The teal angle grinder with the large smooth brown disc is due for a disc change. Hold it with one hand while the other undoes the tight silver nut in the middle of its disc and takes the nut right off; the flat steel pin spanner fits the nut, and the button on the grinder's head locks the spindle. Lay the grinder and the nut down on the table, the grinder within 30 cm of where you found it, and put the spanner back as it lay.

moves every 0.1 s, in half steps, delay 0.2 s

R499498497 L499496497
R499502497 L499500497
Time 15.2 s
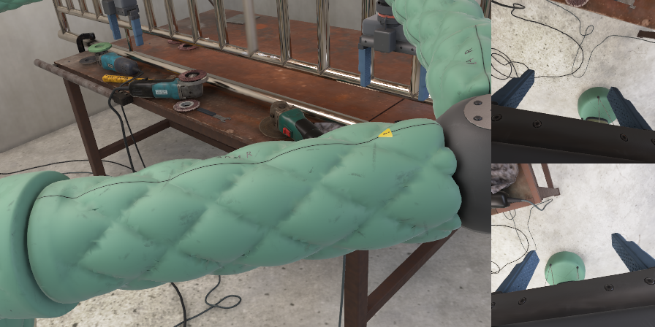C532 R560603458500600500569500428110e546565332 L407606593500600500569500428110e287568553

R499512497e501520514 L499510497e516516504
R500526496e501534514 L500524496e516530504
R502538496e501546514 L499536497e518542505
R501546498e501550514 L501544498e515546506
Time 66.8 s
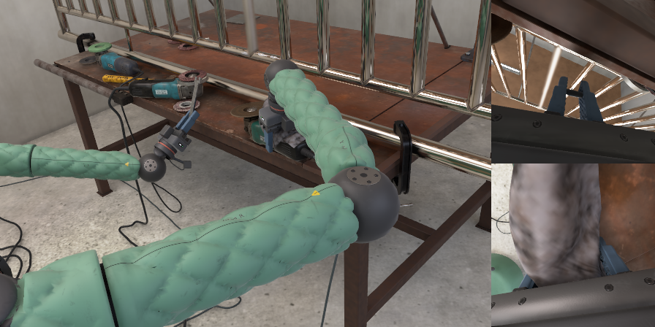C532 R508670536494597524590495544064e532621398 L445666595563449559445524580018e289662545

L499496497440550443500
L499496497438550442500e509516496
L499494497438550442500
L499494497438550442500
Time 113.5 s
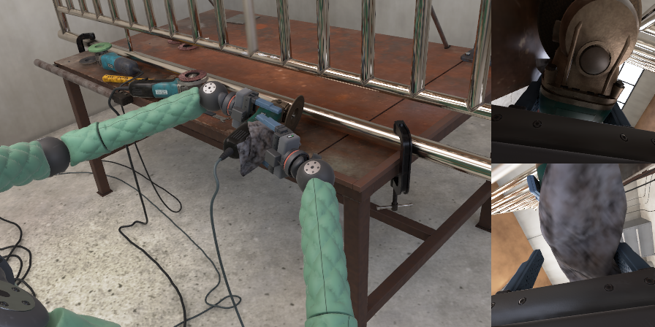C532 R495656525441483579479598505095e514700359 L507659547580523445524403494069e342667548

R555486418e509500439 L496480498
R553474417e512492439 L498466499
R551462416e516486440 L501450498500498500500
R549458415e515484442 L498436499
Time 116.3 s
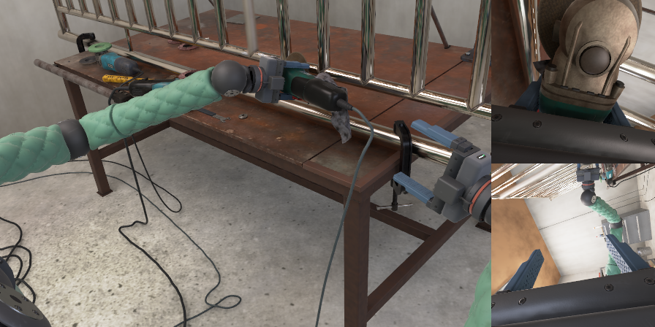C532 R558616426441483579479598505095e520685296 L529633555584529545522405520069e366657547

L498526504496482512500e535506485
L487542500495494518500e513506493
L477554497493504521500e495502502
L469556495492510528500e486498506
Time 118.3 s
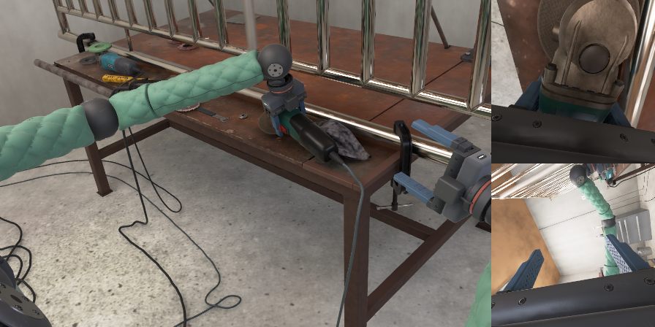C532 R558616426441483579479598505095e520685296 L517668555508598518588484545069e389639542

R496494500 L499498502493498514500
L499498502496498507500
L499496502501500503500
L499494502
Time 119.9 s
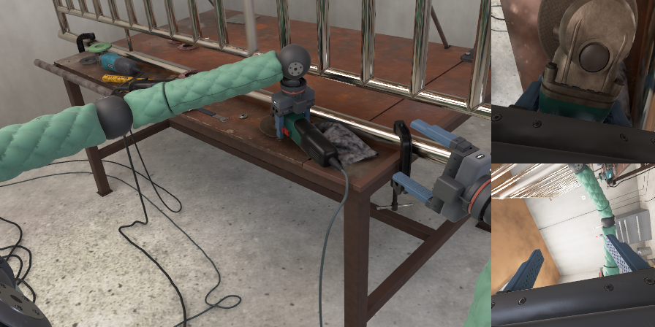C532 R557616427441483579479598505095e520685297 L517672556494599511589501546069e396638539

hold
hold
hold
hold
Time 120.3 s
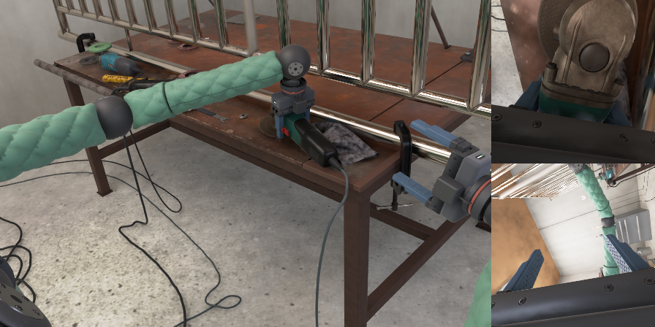C532 R557616427441483579479598505095e520685296 L517672556494599511589501546069e396638539

hold
L497498501504498500526
hold
hold
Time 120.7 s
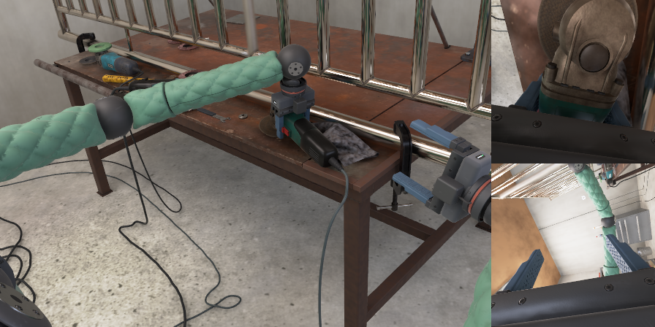C532 R557616427441483579479598505095e520685296 L517672556494599511589500546069e395638539

L498492499502498501500
R497498501
hold
hold
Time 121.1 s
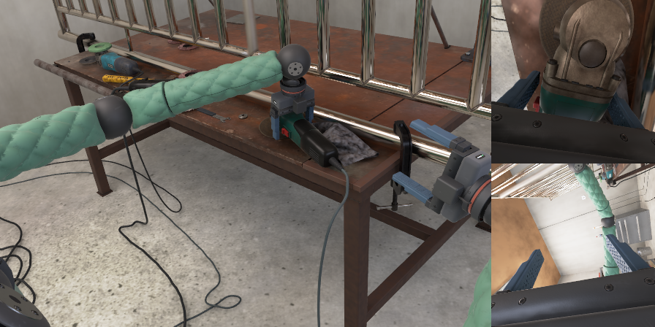C532 R557616426441483579479598505095e520685297 L517671556494599512589500547095e396638539

hold
hold
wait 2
L498492499
L498486499
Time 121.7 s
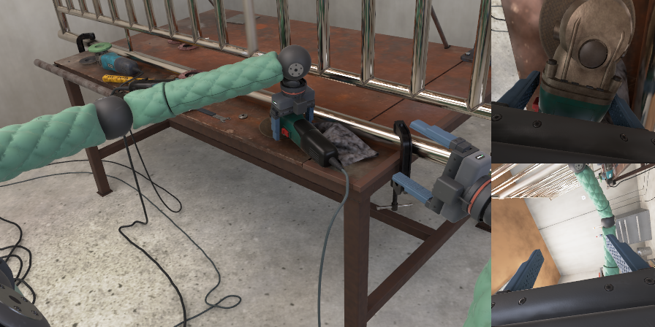C532 R557616427441483579479598505095e520685297 L517672556493599513588500547095e396638539

L497470496e519482494
L499454493
L500438491
L500434491e523458494
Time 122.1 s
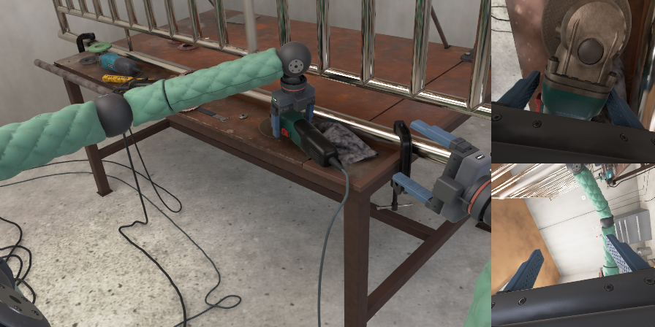C532 R557616427441483579479598505095e520685297 L517666555493599513588500547095e396634539

L494428490e510436503
L484420487e500420509
L472418485e486412513
Re501498507 L467418485e480402512
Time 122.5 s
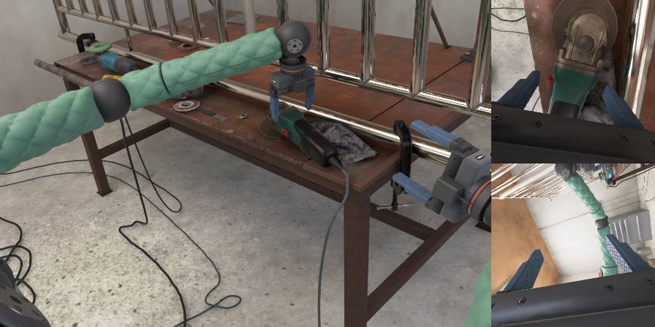C532 R557616427441483579479598505095e520685297 L516652553493599513588500547095e395621541

L471434487e486428506
L479458489
L488478496
hold
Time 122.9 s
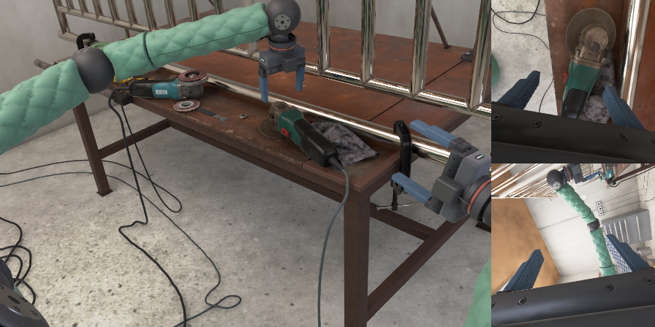C532 R557616426441483579479598505095e520685296 L511638550493599513588500547095e389606544

hold
hold
hold
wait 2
L497498501
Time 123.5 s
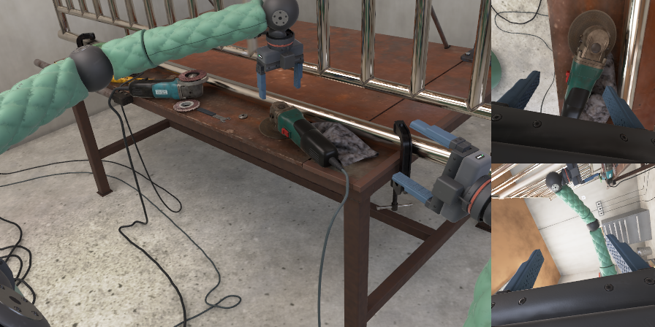C532 R557616427441483579479598505095e520685296 L511637550493599513588500547095e389605545

hold
hold
L496496500
hold
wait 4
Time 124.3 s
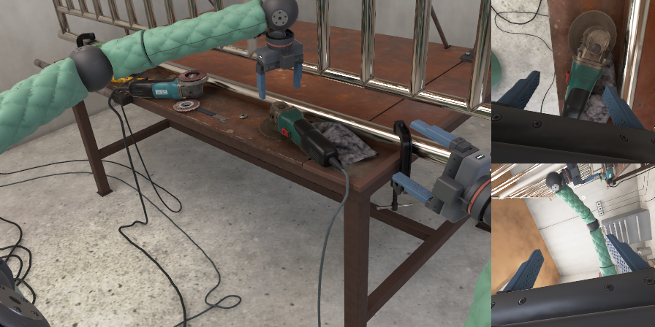C532 R557616427441483579479598505095e520685296 L510637550493599513588500547095e389605545

hold
hold
hold
hold
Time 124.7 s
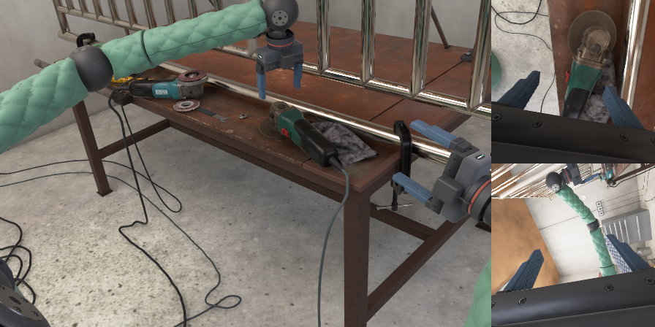C532 R557616427441483579479598505095e520685296 L510637550493599513588500547095e389605545

hold
hold
hold
hold
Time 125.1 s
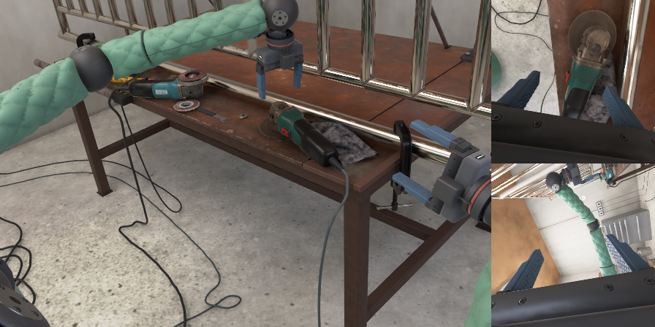C532 R557616427441483579479598505095e520685296 L510637550493599513588500547095e389605545

done
